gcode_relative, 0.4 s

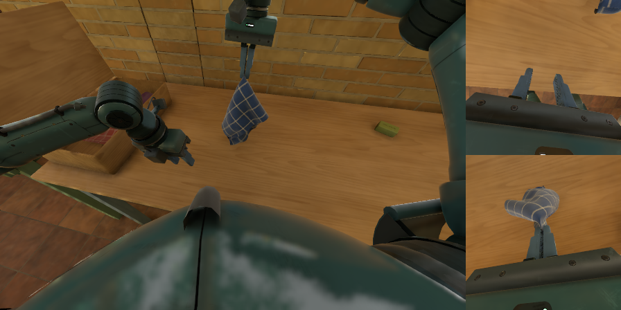R 538 -106 294, -4 8 -100, 34 94 6, 3. L 377 93 140, 13 -23 -96, -37 -91 17, 39. Base. Head -8 52. Camera 104 -10 493, 61 -9 -79, -14 -99 0

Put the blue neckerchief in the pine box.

T1 G91 G1 X-0.1 Y-0.2 Z0.0 A0.5 B-0.1 C-6.9 S4.5
T2 G91 G1 X4.3 Y-17.9 Z14.6 A-0.1 B-3.8 C0.8 S42.1
